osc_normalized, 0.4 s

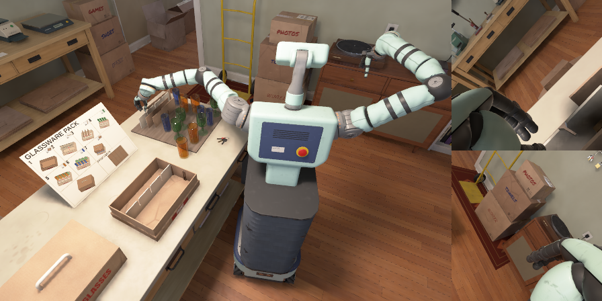R 430 -347 1154, 0 0 -100, 100 0 0, 81, tips 13 -10 103, 18 89 104, 3 90 105. L 306 786 904, -1 -1 -100, -27 -96 1, 13, tips 13 -26 104, 17 -52 105, 4 -53 105. Base. Camera -794 130 1768, 69 11 -71, 15 -99 -1

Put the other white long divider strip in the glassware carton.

[0.000, 0.000, 0.000, 0.000, 0.000, 0.000, -1.00, 0.000, 0.000, 0.000, 0.000, 0.000, 0.000, 0.000, 0.000, 0.000, 0.038, 0.023, -0.101, -0.001, -0.010, 0.002, 0.66, 0.000, 0.000, 0.000, 0.000, 0.000, 0.000, 0.000, 0.000, 0.000, 0.000, 0.000, 0.000]
